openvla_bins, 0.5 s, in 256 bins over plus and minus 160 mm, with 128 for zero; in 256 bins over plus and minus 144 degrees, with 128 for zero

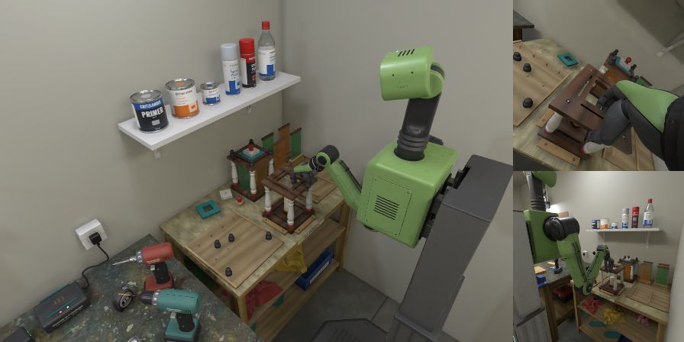R 192 65 1355, 5 80 60, -72 -39 58, 42, tips 14 19 124, 23 76 125, 6 76 125, -10 38 59. Base. Camera 1067, -5 -81 -58

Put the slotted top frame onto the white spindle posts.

128 131 130 128 128 128 72 125 115 134 129 136 130 128 135 130 128 128 128 128 128 128
